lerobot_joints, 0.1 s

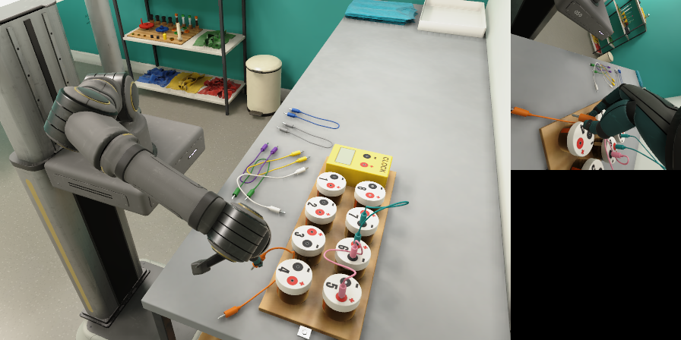R joints 64 65 59 68 -17 87 -135, 477 -168 146, 23 10 -97, -44 90 -1, 2, tips 14 29 104, 13 49 105, 6 38 53. Torso joints 581. Base. Camera 653 -598 730, -30 71 -63, 92 38 -1
{"j1.pos": 64.0, "j2.pos": 65.2, "j3.pos": 59.5, "j4.pos": 67.8, "j5.pos": -16.9, "j6.pos": 87.2, "j7.pos": -135.3, "grip.pos": 2, "thumb_x.pos": 13.8, "thumb_y.pos": 29.2, "thumb_z.pos": 103.9, "index_x.pos": 13.3, "index_y.pos": 49.0, "index_z.pos": 104.8, "middle_x.pos": 5.6, "middle_y.pos": 37.7, "middle_z.pos": 52.7, "t1.pos": 581.3, "forward.pos": 0.0, "left.pos": 0.0, "turn_left.pos": 0.0}

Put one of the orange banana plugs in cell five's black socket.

{"j1.pos": 74.4, "j2.pos": 61.0, "j3.pos": 64.4, "j4.pos": 80.9, "j5.pos": -9.7, "j6.pos": 69.2, "j7.pos": -129.9, "grip.pos": 0, "thumb_x.pos": 14.7, "thumb_y.pos": 41.5, "thumb_z.pos": 99.8, "index_x.pos": 15.4, "index_y.pos": 36.6, "index_z.pos": 100.3, "middle_x.pos": 5.5, "middle_y.pos": 37.7, "middle_z.pos": 52.7, "t1.pos": 581.3, "forward.pos": 0.0, "left.pos": 0.0, "turn_left.pos": 0.0}
